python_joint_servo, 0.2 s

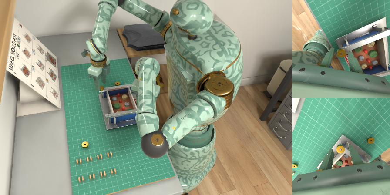R joints 138 19 -122 100 142 -80 129, 506 -80 104, 0 -1 -100, -63 -77 1, 45. L joints 93 27 -68 136 148 -140 -147, 346 92 96, 0 0 -100, 79 -61 0, 42. Torso joints 202. Base. Camera 598 775 867, -25 -67 -70, -95 29 6
right.servo_j([2.406, 0.325, -2.134, 1.751, 2.482, -1.394, 2.244])
right.gripper.move(0.045)
left.servo_j([1.618, 0.477, -1.189, 2.367, 2.579, -2.441, -2.563])
left.gripper.move(0.042)
torso.move(0.202)
base.move(0.000, 0.000, 0.000)

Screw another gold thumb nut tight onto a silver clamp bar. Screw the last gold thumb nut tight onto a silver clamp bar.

right.servo_j([2.371, 0.386, -2.058, 1.799, 2.445, -1.469, 1.990])
left.servo_j([1.663, 0.490, -1.194, 2.334, 2.599, -2.414, -2.517])
left.gripper.move(0.045)
